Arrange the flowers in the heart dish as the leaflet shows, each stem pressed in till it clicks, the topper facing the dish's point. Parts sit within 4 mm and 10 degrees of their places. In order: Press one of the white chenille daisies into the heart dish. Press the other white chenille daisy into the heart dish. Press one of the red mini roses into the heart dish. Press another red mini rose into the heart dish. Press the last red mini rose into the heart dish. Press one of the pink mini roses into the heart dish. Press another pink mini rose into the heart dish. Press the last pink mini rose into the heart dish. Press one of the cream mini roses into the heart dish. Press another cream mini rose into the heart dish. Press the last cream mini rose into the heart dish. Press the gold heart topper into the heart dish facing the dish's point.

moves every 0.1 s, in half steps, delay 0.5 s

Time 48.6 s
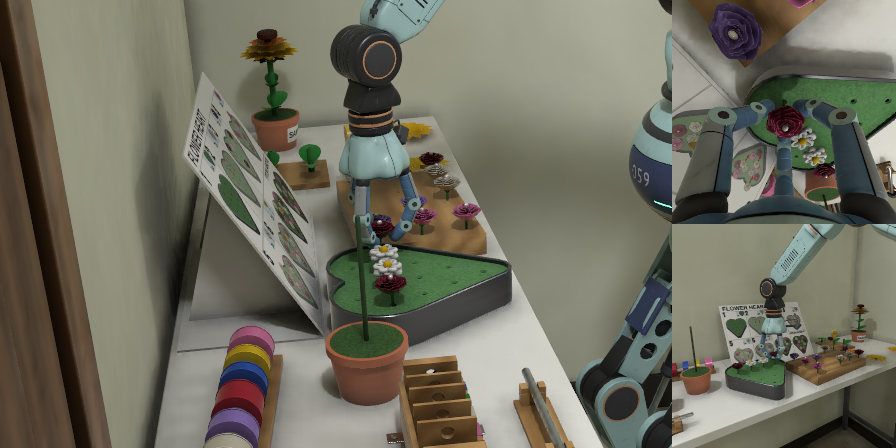C522 R501645602500600500555500417025t500479646i517510646m483510646e562529635

R500494500t500498500i502501500m498501500
R500488500500500502500t500486500i512507500m488507500
R502480500496500508500t500479500i519511500m481511500
R504472502492500516500
R502468504486500526500
R498472504484502530500
R494476506484502532500
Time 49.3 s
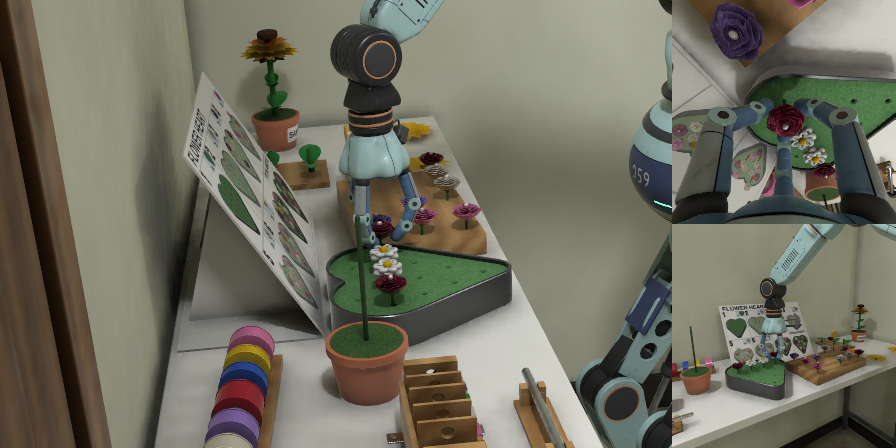C522 R501645602500600500555500417028t500478647i519511647m481511647e562529635

R490482506484502534500
R488486504482502534500
R488490504482502532500
R490492506484504532500
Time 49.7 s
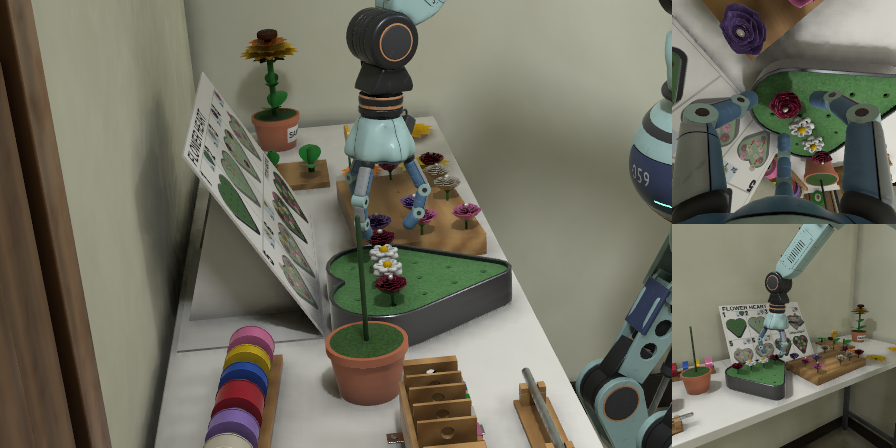C522 R501640602488599493555501417068t500457647i537521647m464521647e568521638

R490492506484504534500
R492494506484502534500
R492498506484502534500
R494506506486502534500
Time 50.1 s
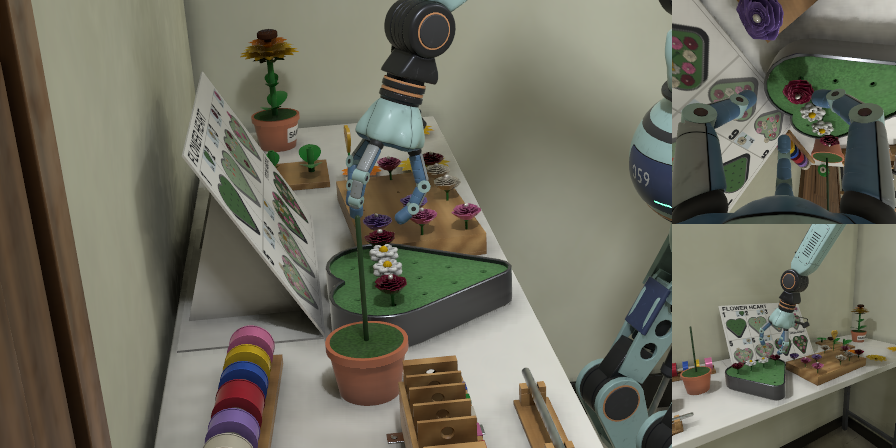C522 R498635603464591481553503415071t500457647i538522647m462522647e573513642

R496514506488502530500
R500522502492502518500
R504528500
R506530496
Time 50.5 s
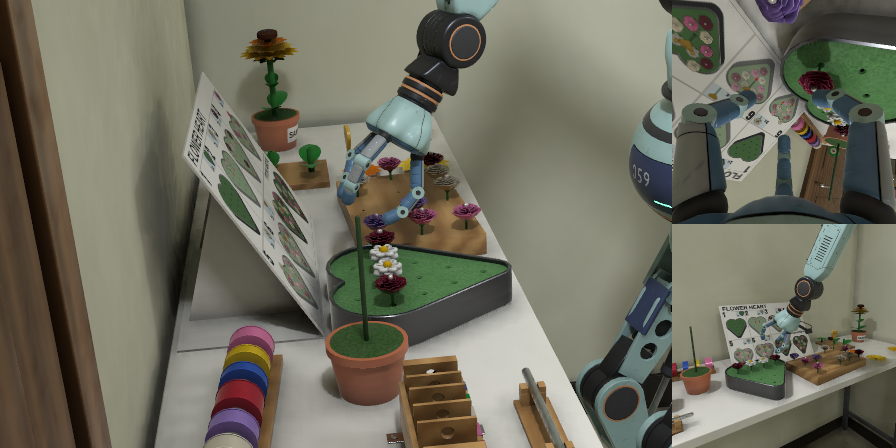C522 R495633604443577471551506414071t500457647i538522647m462522647e575512643

R504530494i509503503
Ri515506504
R496516496i521509506
Ri525510506
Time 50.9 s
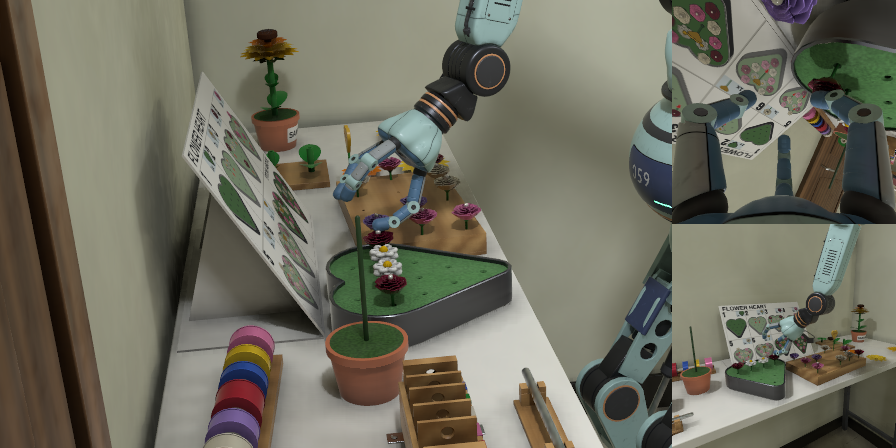C522 R494635605429561466548508413069t500457647i534520646m462522647e571516642

R494512496500500502500i529512506
R494514496i532513505
Ri535514504
R496512496i537515504
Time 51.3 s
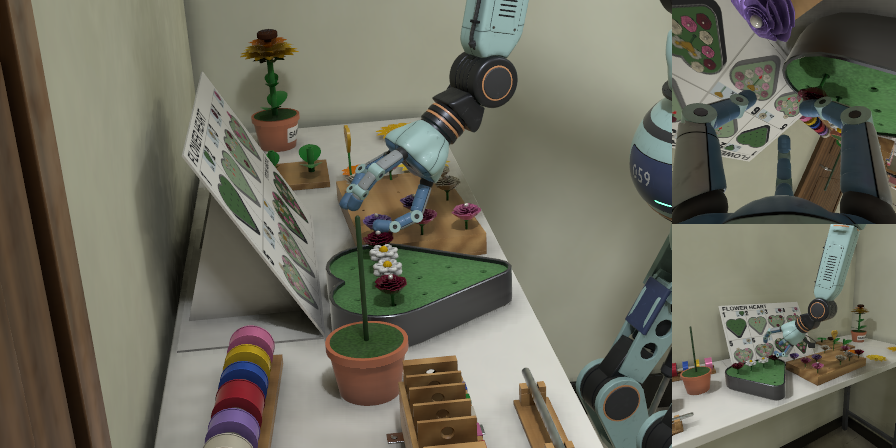C522 R496638605429561466548507413060t500457647i522515642m462522647e569518640

R496494496i540516503
R498474500i542517501
R508458522508504492500i539518499
R518452550512506484500i529516496
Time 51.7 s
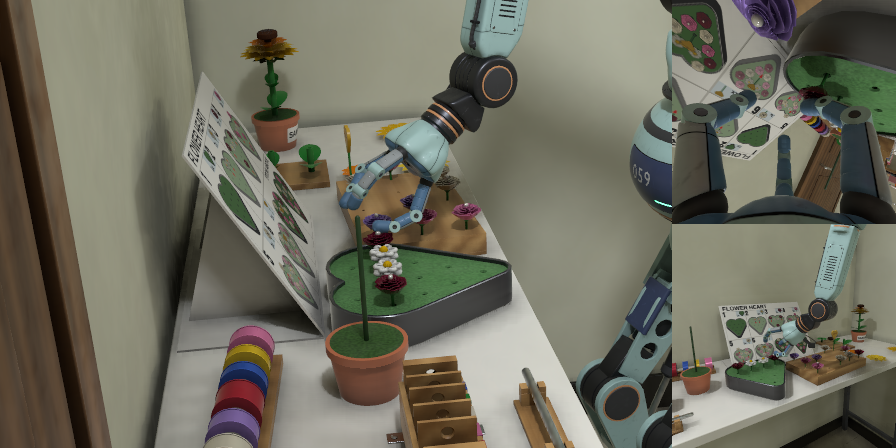C522 R496638605428560465548507413061t500457647i523516643m462522647e569518641

R524464574514508480500i503504499
R530484590516512476500i479492501
R530494596516514474500i474489502
R530498596514514472500i479491500
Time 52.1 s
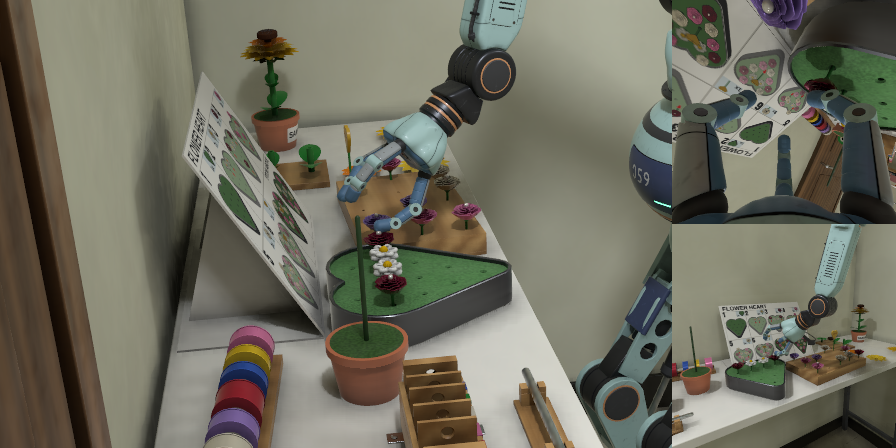C522 R496634605428560465548507413072t500457647i540519648m462522647e571515642

R532498598514514468500
R532498598512514466500
R530498598510514466500i498499500
R528498600508516466500
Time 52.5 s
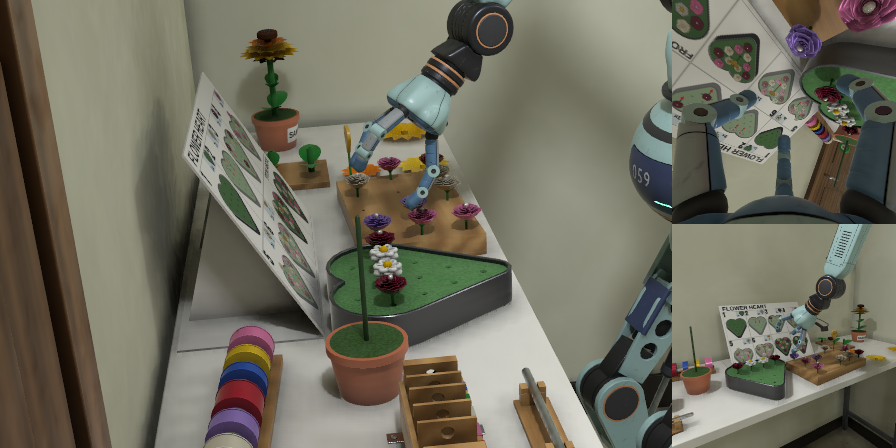C522 R500627617434571474545509411090t500457647i563533646m462522647e581505650

R528498602506516466500
R530500600504518468500
R530500598502518468500
R530500598500520468500
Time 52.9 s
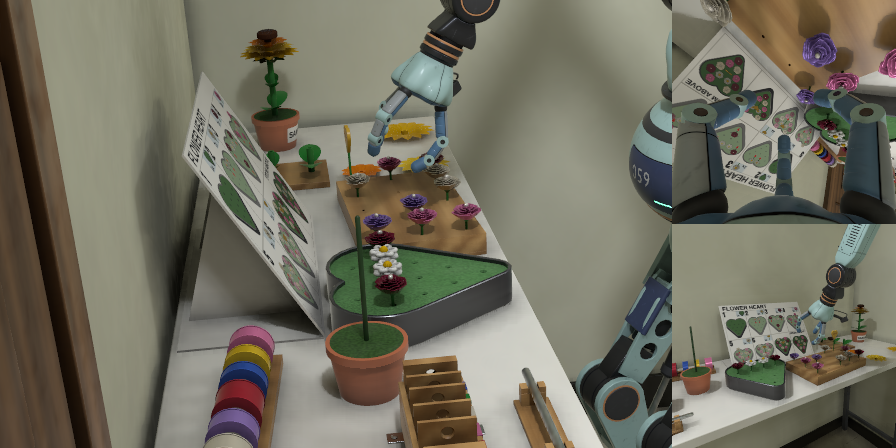C522 R508627641451587490536510407072t500457647i539523647m462522647e586500657

R530506600500520470500
R528516596498520474500
R524536580498518480500
R518552558500514484500
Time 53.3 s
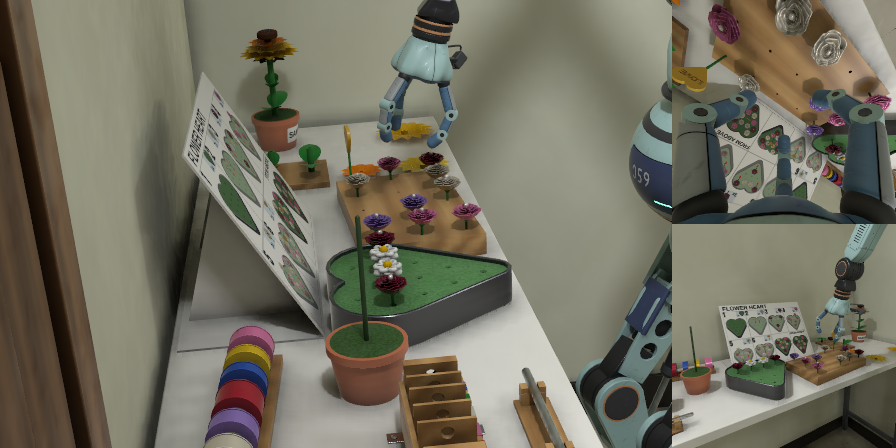C522 R515627663472596498527506404071t500457647i538522647m462522647e587499664

R510548530
R504536508
R502522500
R500512500
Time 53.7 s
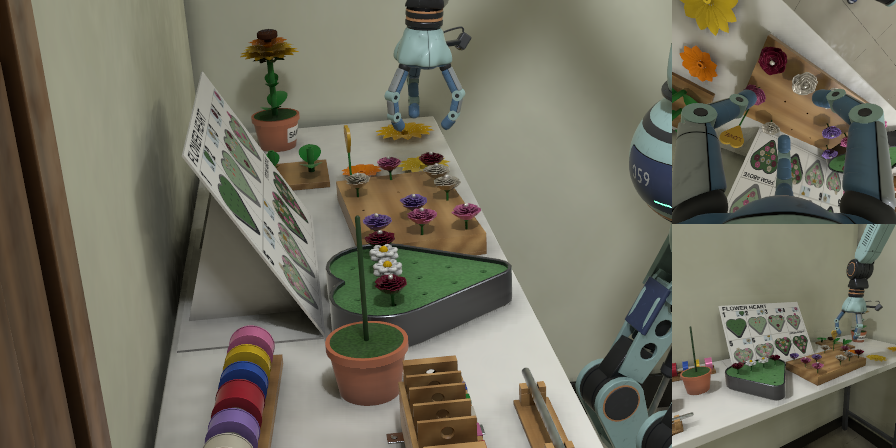C522 R522629684493600500513500401071t500457647i538522647m462522647e583501672

hold
R500502500
hold
R500500500
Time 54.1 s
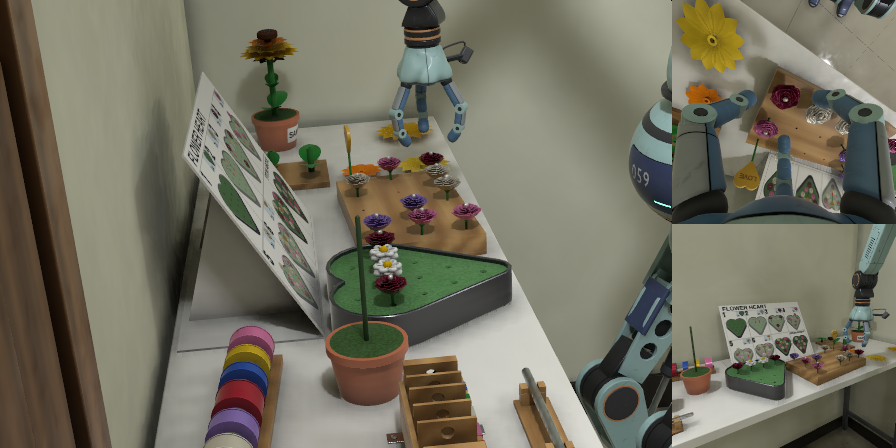C522 R524639692500600499507499400071t500457647i538522647m462522647e575507677

R500504500t500506500i495497500m505497500
R500528500t500513500i490494500m511494500
R502552500t500513500i490494500
R502550502t500513500i489494500m511494500
R500534502t500506500i489494500m511494500
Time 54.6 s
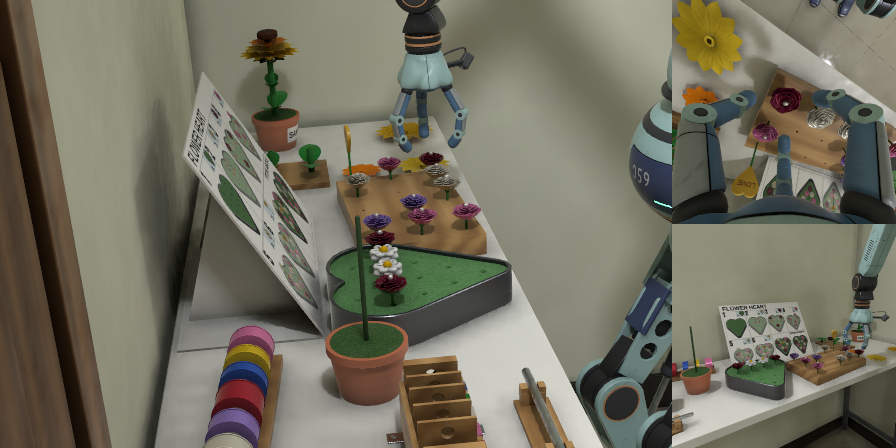C522 R524641692500600500507500400071t500457647i538522647m462522647e574507677

R500518500t500506500i491495500m505497500
R500508498t500505500i495497500m505497500
Rt500504499i498498499m503498499
R500500500t500507498i494496497m508495497
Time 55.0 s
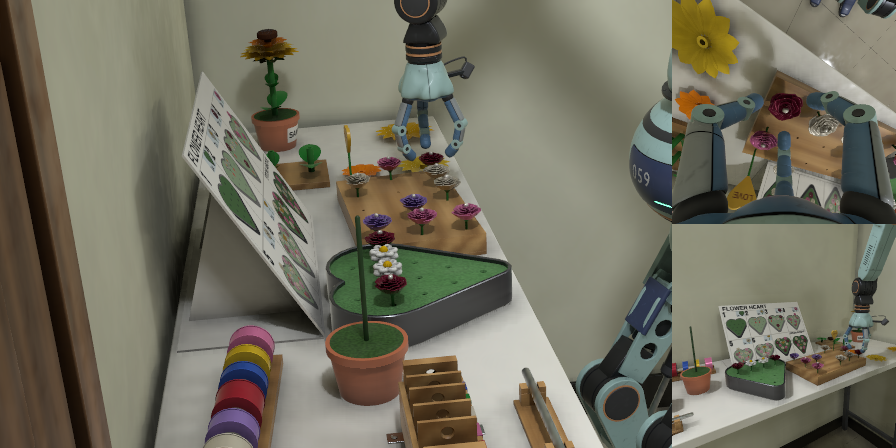C522 R525647692500600500507500400053t500467647i531518647m470517647e570511678

Rt500501500i499499500m501499500
hold
hold
hold
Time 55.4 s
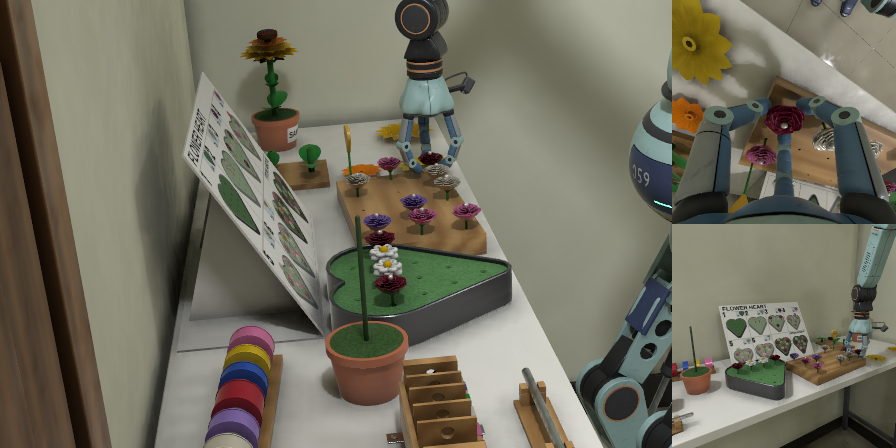C522 R525652692500600500507500400033t500476647i520512647m478513647e567514678

R500488500
R500474500
R502456500
R502440498
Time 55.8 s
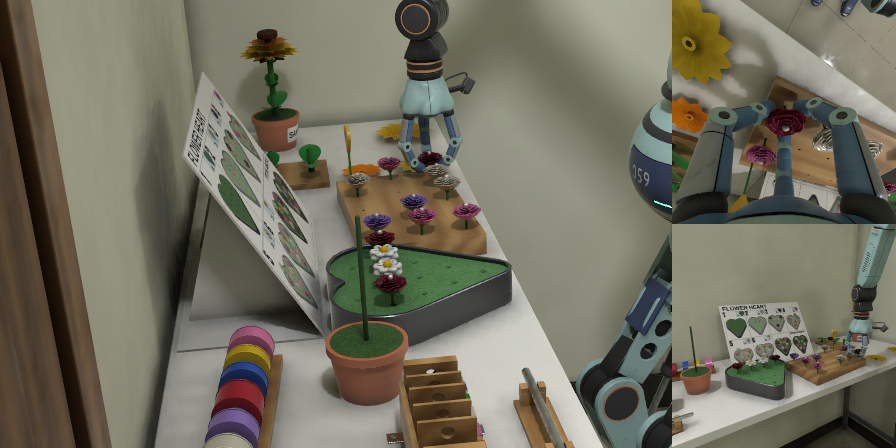C522 R525652692500600500507500400026t500479646i518510646m482510646e567514678

R502422488500498498500
R502414472500492498500
R504432448500480500500
R506460426500468500500
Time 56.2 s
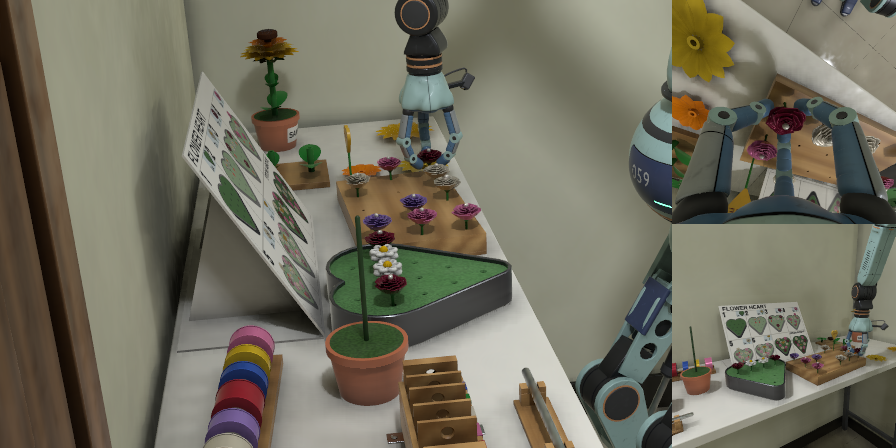C522 R524649692499600500507500400028t500478647i519511647m481511647e569512678

R506482418500462498500
R506496422500462498500
R506500424498462500500
R506500428498462500500
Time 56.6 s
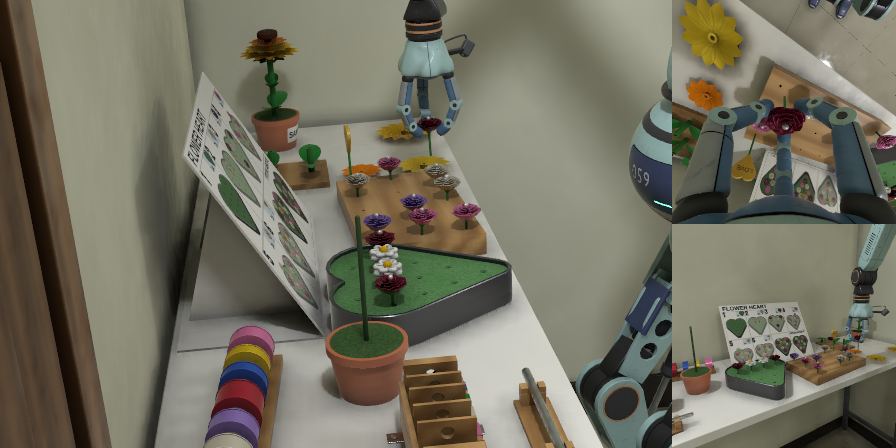C522 R525633689500600500510500400028t500478647i519511647m481511647e580503675

R506500430498462500500
R506500432498464500500
R506500432498464500500
R506500434500462500500
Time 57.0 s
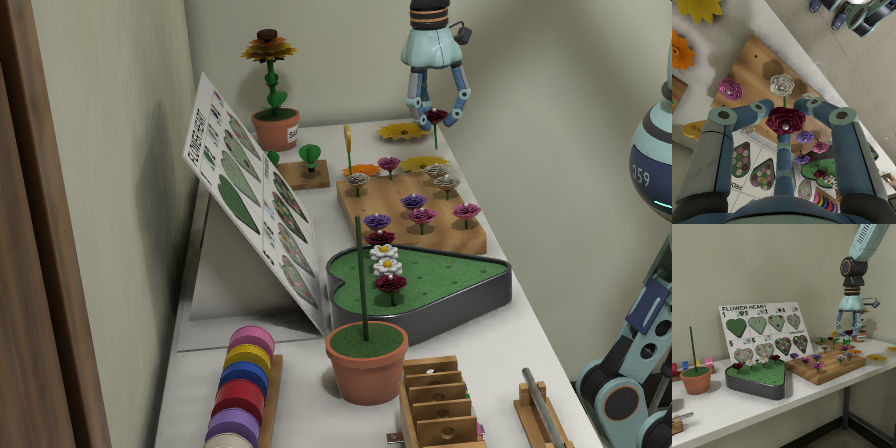C522 R526627672500600501535501406028t500478647i519511647m481511647e585500667

R506500434500462500500
R506500434498462500500
R506500434498462500500
R506500434498464500500
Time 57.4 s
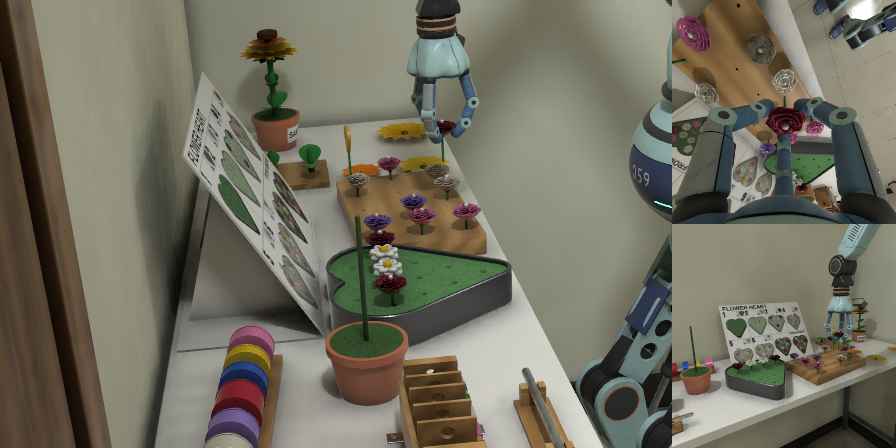C522 R528627657500600500560500420028t500478647i519511647m481511647e586499662

R504500432498464500500
R504500430500462500500
R506502428500462500500
R506500426498462500500
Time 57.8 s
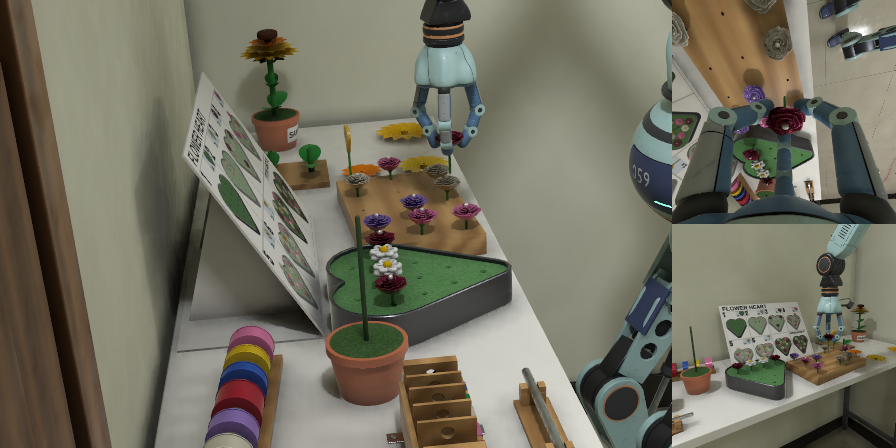C522 R529627642500600500581501441028t500478647i519511647m481511647e587500656

R508500422498462500500
R508500418498464500500
R506500408498468500500
R506502402500474498500
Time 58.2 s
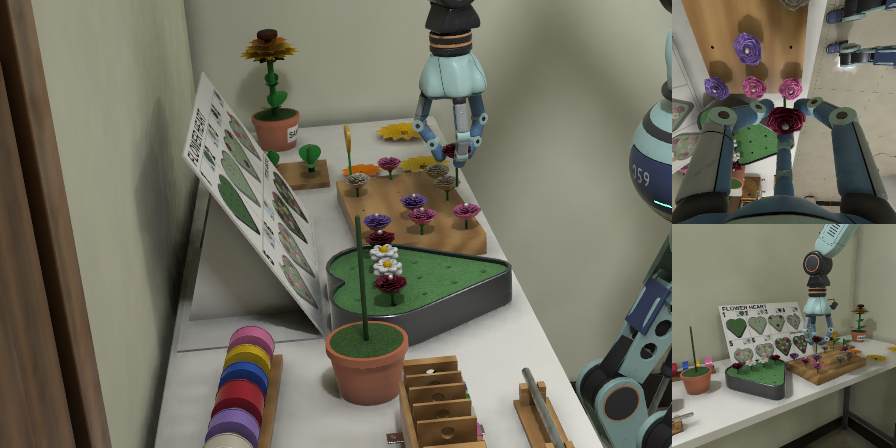C522 R530627627500600501594501466028t500478647i519511647m481511647e586501651

R508516404500484500500
R508528414
R504534446498500500500
R502534476
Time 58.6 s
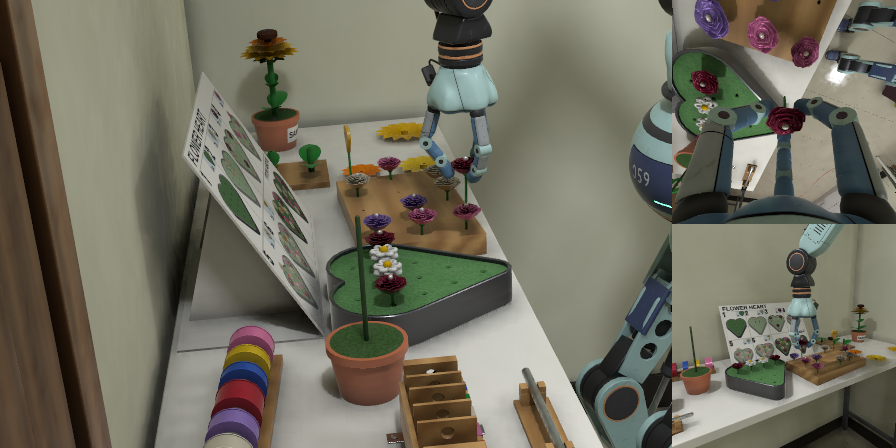C522 R532627610500600500600501494028t500478647i519511647m481511647e585504643

R500524494
R500512500
R500506502
hold
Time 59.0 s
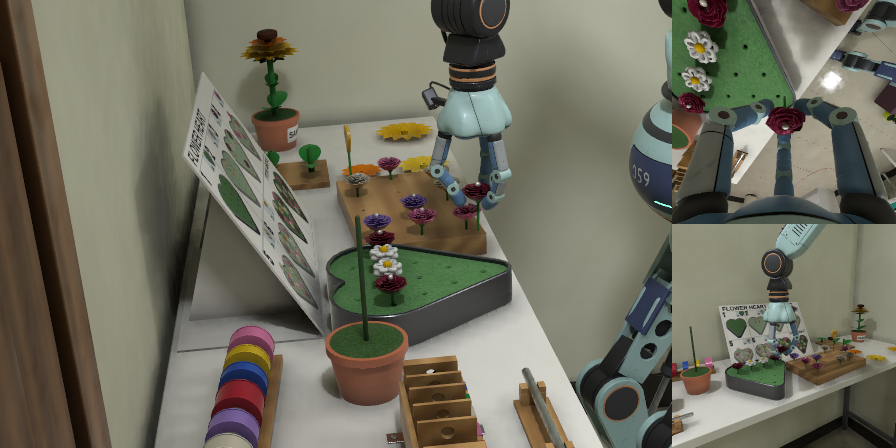C522 R534630589500600501600500507028t500478647i519511647m481511647e583510633

hold
R500500500
hold
hold
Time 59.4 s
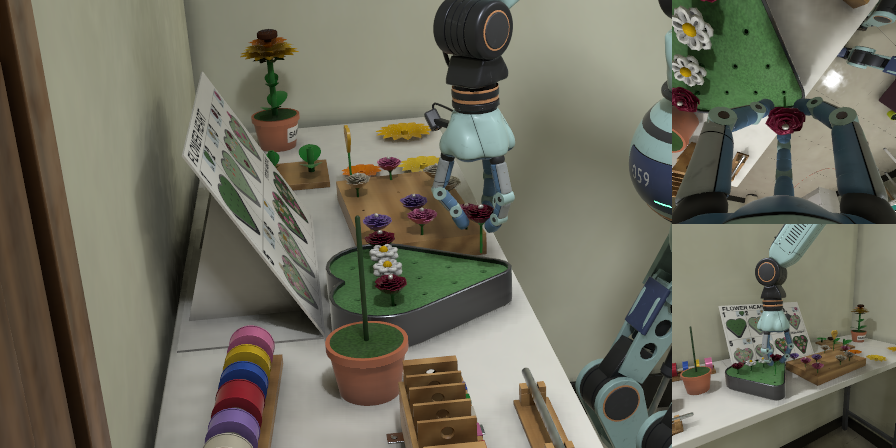C522 R534636586500600500600500506028t500478647i519511647m481511647e581513630

R502506496
R502510492
R500516494
R500522496
R500528500
R500528500
R498524502
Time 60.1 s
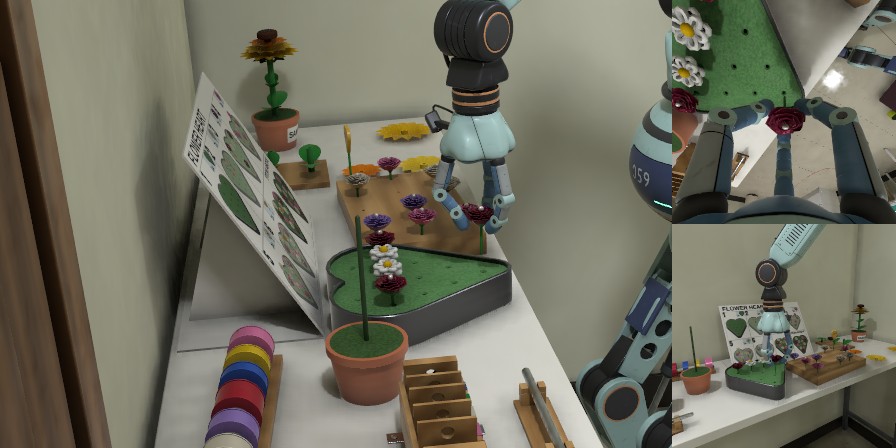C522 R534636586500600500600500506028t500478647i519511647m481511647e581514629

R498520502
R498512502
hold
R500500500
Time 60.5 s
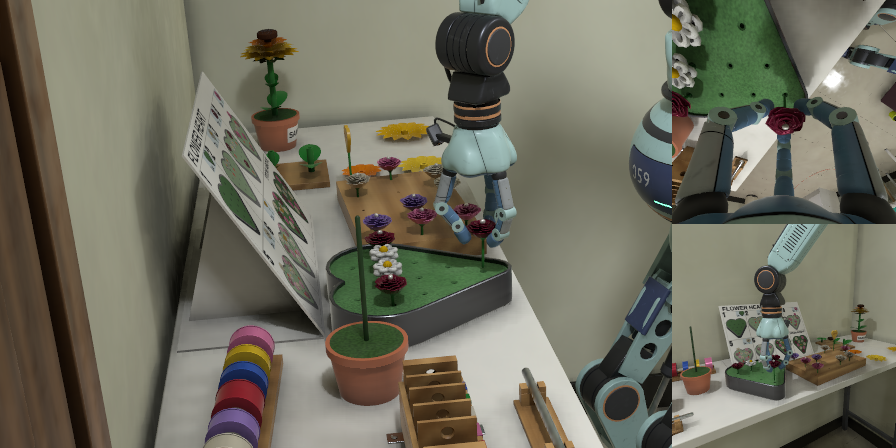C522 R534641585500600500600500506028t500478647i519511647m481511647e579516627

hold
Rt500494500i505503500m496503500
R500496500t500482500i515509500m485509500
R500490500t500479500i518511500m482510500
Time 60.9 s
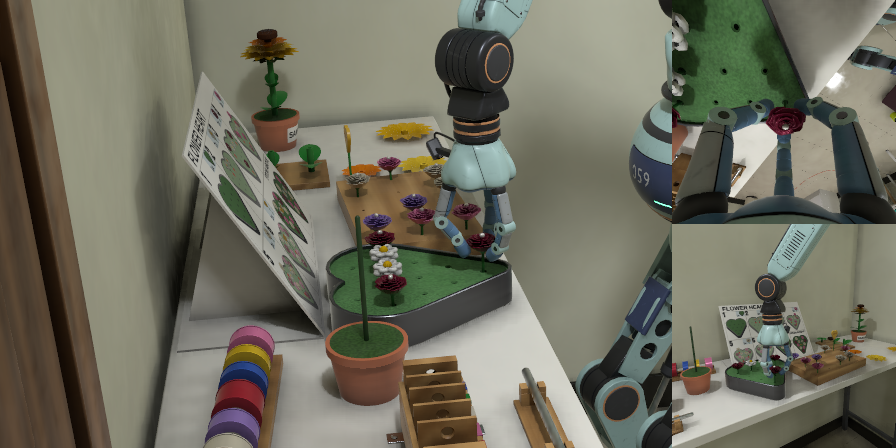C522 R534645585500600500600500506028t500478647i519511647m481511647e577519626

R502480502494500506500
R502474502486500512500
R502470502480502518500
R500470498478502522500
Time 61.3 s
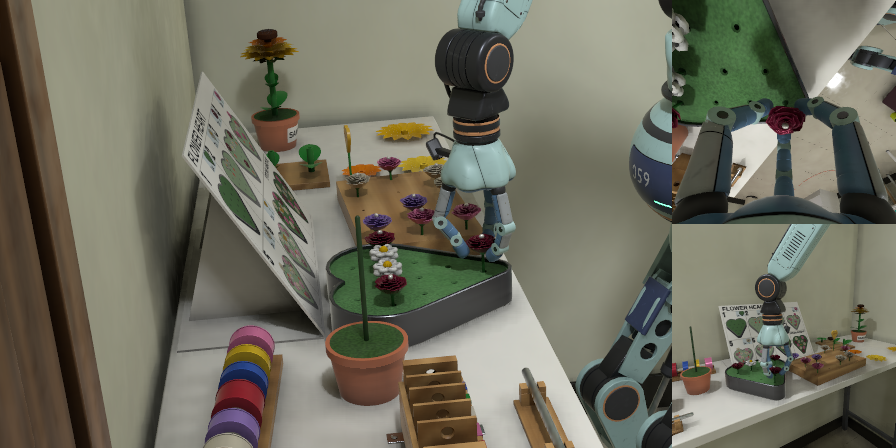C522 R534645585500600500600500506033t500475647i521512647m479512647e577519626

R498474494476502524500
R498482492474500524500
R498488492476500526500
R496490490476502526500
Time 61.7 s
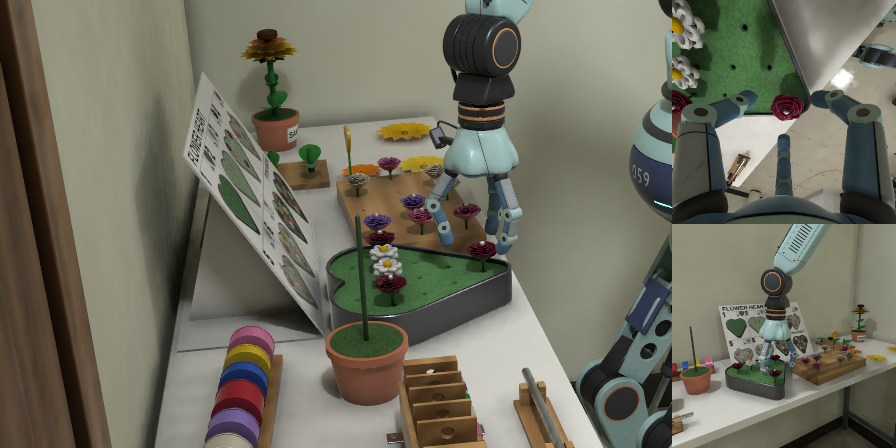C522 R534641585494600493600507506070t500457647i537522647m463521647e580514629

R498492488476502524500
R498492492476500526500
R500494492476500528500
R500498490476502526500
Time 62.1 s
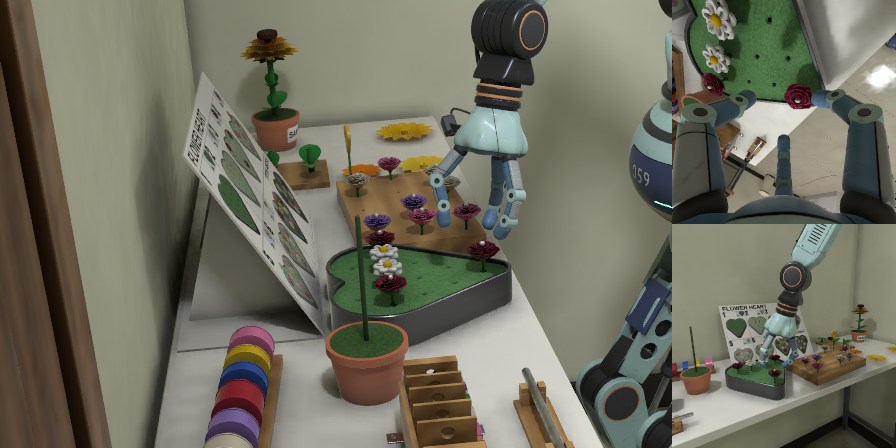C522 R533635583476594475597525502071t500456647i538522647m462521647e586507635

R500506492478502526500
R502512498482502524500
R502520502488500514500
R502528504
